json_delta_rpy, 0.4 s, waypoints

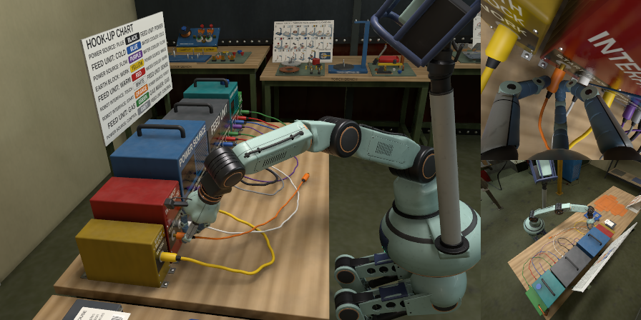R 607 414 78, 48 -13 -86, 0 -99 15, 9, tips 0 -26 145, 5 1 146, -5 2 147. Base. Camera 279 1212 719, 19 -87 -46, -98 -19 -5

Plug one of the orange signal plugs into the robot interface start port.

{"arm": {"position": {"x": 4.2, "y": -0.4, "z": 0.0}, "rotation": {"roll": 0.0, "pitch": -0.1, "yaw": -0.1}, "grip": 0.21, "thumb": {"thumb_x": 0.0, "thumb_y": 26.0, "thumb_z": -14.0}, "index": {"index_x": -34.0, "index_y": -18.0, "index_z": -33.0}, "middle": {"middle_x": 35.0, "middle_y": -19.0, "middle_z": -35.0}}, "base": {"forward": -0.1, "left": 0.0, "turn_left": 0.0}}
